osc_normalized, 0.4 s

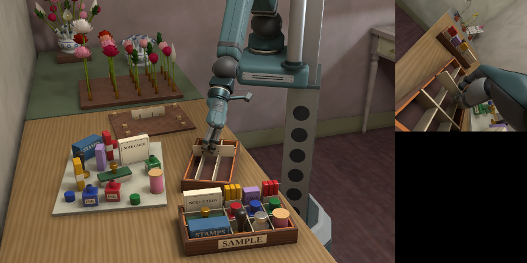R 129 623 60, 20 17 -97, -13 98 14, 0, tips 14 41 123, 21 52 125, 1 52 124. Base. Camera -133 1672 637, 25 -86 -44, -96 -26 -2

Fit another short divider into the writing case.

[-0.001, -0.002, -0.019, 0.000, 0.000, 0.000, 1.00, 0.000, 0.000, 0.000, 0.000, 0.000, 0.000, -0.003, 0.012, 0.009, 0.000, 0.000, 0.000]
